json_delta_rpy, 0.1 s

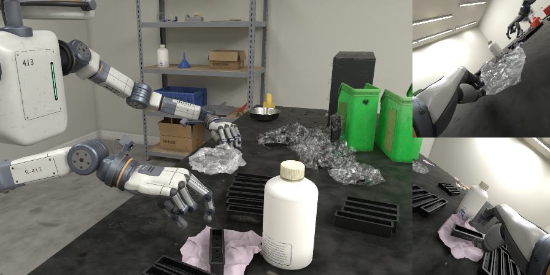R 637 -190 86, 47 16 -87, 86 12 49, 40, tips 15 20 125, 24 74 126, 6 75 126, -10 40 66, -21 39 60. L 516 341 26, 47 -47 -75, -53 53 -66, 0, tips 15 -48 124, 23 -60 127, 4 -48 123, -13 -55 123, -30 -57 111. Camera 890 -741 425, -37 88 -29, 92 38 -1

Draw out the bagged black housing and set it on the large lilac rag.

{"right": {"position": {"x": -9.7, "y": -4.1, "z": 9.8}, "rotation": {"roll": -0.2, "pitch": -1.8, "yaw": -1.0}, "grip": 0.63}, "left": {"position": {"x": -0.3, "y": 1.4, "z": 1.1}, "grip": 0.57, "thumb": {"thumb_x": 0.4, "thumb_y": 3.3, "thumb_z": -0.5}, "index": {"index_x": -0.5, "index_y": -6.5, "index_z": -1.1}, "middle": {"middle_x": -0.1, "middle_y": -2.2, "middle_z": 0.0}, "ring": {"ring_x": 1.4, "ring_y": -4.2, "ring_z": -1.1}, "little": {"little_x": 2.2, "little_y": -0.6, "little_z": 0.2}}}
